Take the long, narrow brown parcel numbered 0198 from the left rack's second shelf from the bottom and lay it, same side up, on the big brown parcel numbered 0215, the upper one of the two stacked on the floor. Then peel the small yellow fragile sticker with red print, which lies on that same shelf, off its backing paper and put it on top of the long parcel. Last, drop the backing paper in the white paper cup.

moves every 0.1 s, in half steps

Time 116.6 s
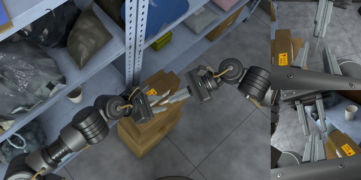C568 R533707329416547473469500595000e640698304 L528710328579556526531500405030e427693267

L500500500500500500496
hold
L501500498500500500496
hold
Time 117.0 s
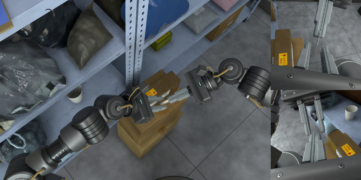C568 R533707329416547473469500595000e640698304 L529710328579556526531500405022e427693267

L500498500500500500496
hold
L500500500500500500496
hold
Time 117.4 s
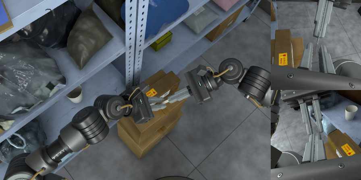C568 R533707329416547473469500595000e640698304 L528710328579556526531500405014e427693267

L500500500500500500496
hold
L500500500500500500497
hold
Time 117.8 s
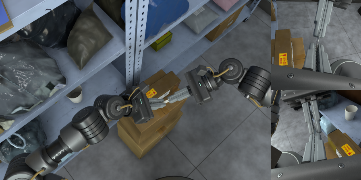C568 R533707329416547473469500595000e640698304 L528710328579556526531500405005e427693267

L501500498500500500497
hold
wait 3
R500500500500500500540
R500500500500500500540
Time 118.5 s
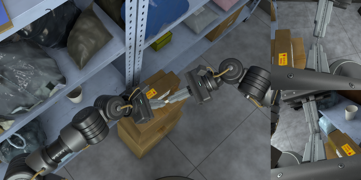C568 R533707329416547473469500595000e640698304 L528710328579556526531500405000e427693267

R500500500500500500540
R500500500500500500540
R500500500500500500540
R500500500500500500539
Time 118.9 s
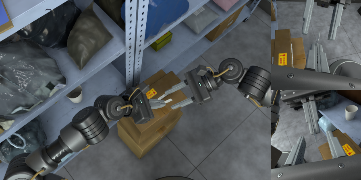C568 R533707329416547473469500595052e640698305 L529710328579556526531500405000e427693267

hold
hold
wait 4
R506498501 L492500498
R516496505 L480500495
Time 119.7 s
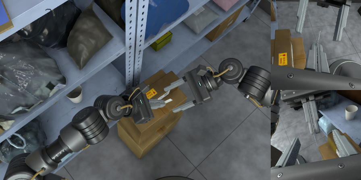C568 R533707329416547473469500595070e641698304 L528710328579556526531500405000e427693267

R530494508 L456506496500492500500
R545492514 L432520502500480500500
R555492518 L414534513500466500500
R560492521 L403548527500454500500e454554460
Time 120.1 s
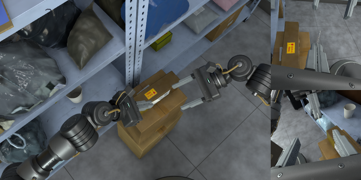C568 R541706332416547473469500595070e646698303 L516714328575555535543500410000e420699260

R561492519 L401556535500446500500
R561490519 L399560539500442500500
R553490517 L397560538502440501500
R539492513 L396560540502440501500
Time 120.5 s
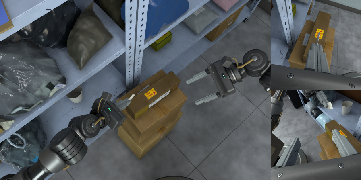C568 R553704336416547473469500595070e652696301 L496725336557555561573500432000e413709253

R523496509 L395560539499442502500
R510500503 L396558537499442502500
L392558535499440502500e489526498
L392556535500442500500e495520504
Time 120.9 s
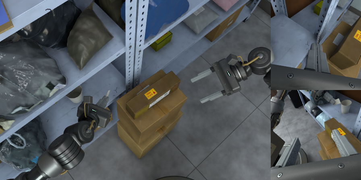C568 R556704337416547473469500595070e653696300 L475737343529555578594500466000e410716251

L392554535499442502500e498510511
L389554536497440501500
L393548533497444501500
L404542530497450501500
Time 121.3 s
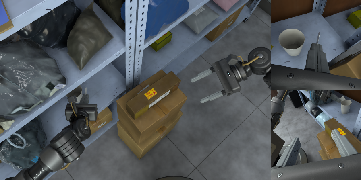C568 R556704337416547473469500595070e653696300 L453748350497556583600499504000e410718253

L424534523497460501500
L447522516500470500500
L470512508500482500500
L486504504
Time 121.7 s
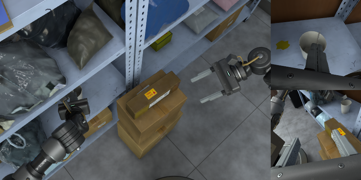C568 R556704337416547473469500595070e653696300 L442753353480557580597499525000e412715257

hold
L500500500
hold
L502500501
L499502509496500500500
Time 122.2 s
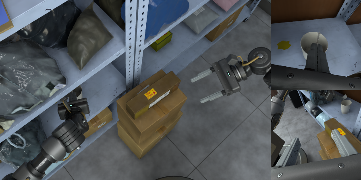C568 R556704337416547473469500595070e653696300 L441754353479557579597500526000e412715257

L495506516492500498500
L492512526490500497500
L490518529489500496500
L492524521490500497500
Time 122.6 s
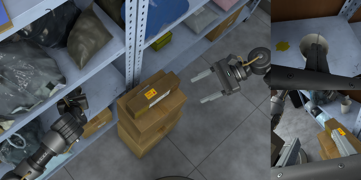C568 R556704337416547473469500595070e653696300 L440756358480563576597499526000e414713260

L497528510
L499526502
L500522500
hold
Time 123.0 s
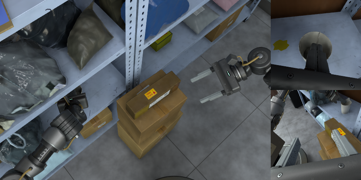C568 R556704337416547473469500595070e653696300 L439761359481564574597499526000e414714261

hold
hold
L500500500500500500524
hold
hold
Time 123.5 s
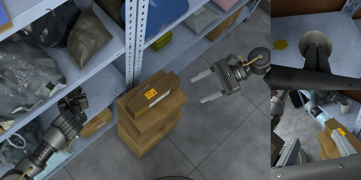C568 R556704337416547473469500595070e653696300 L440762359481564574597499526011e414714261

hold
hold
hold
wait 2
L501498498
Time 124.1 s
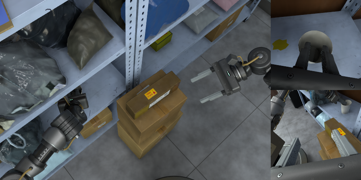C568 R556704337416547473469500595070e653696300 L439762359481564574597499526024e414714261

L502490497502500501500
L501480494503500502500
L503470490505500503500e494502490
L504464486506500501500
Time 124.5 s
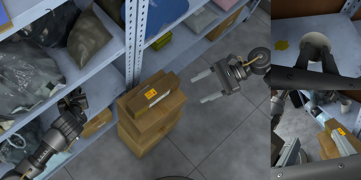C568 R556704337416547473469500595070e653696300 L440758358480563575597500526024e413714260

L503466488506500501500
L501472491
L501484494
hold
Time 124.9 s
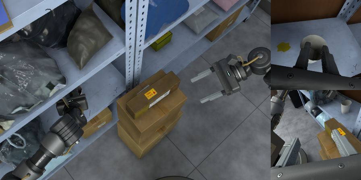C568 R556704337416547473469500595070e653696300 L440753356480560577597499526024e413713258

hold
hold
L500500500500500500540
L500500500500500500540
L500500500500500500540
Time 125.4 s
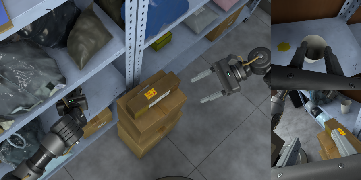C568 R556704337416547473469500595070e653696300 L440753356480560577597500526044e413713258

L500500500500500500536
hold
hold
hold
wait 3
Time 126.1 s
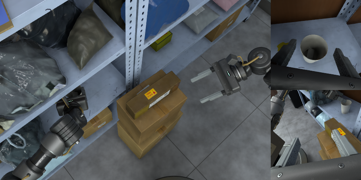C568 R556704337416547473469500595070e653696300 L440753356480560577597499526080e413713258

L508498493498502499500
L519496483496506500500
L534492469494510499500e504480486
L549488455489514498500e509462477
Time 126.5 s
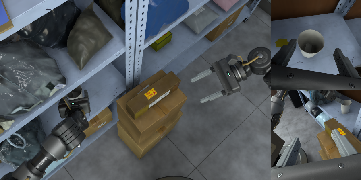C568 R556704337416547473469500595070e653696300 L445752351484563576598500521080e413712257

L565484438485520498500e513450470
L574482432483522497500e518442464
L570484434483522497500e516450468
L559486442485518498500
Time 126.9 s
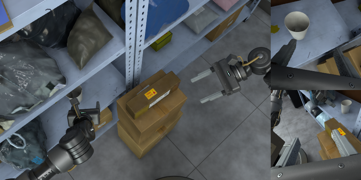C568 R556704337416547473469500595070e653696300 L458749339495571571600500507080e416701251

L543490458487514499500
L527494474491510499500
L514498487
hold
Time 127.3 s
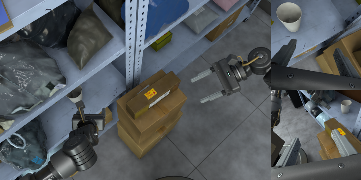C568 R556704337416547473469500595070e653696300 L463748334499574567600500501080e417698249

hold
hold
hold
hold
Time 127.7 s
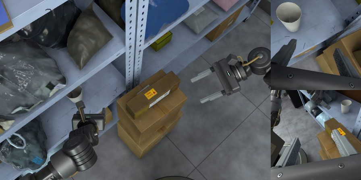C568 R556704337416547473469500595070e653696300 L463748334499574567600500501080e417698249

hold
hold
hold
hold
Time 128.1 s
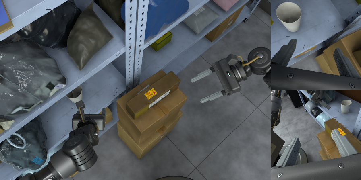C568 R556704337416547473469500595070e653696300 L463748334499574567600500501080e417698249

done
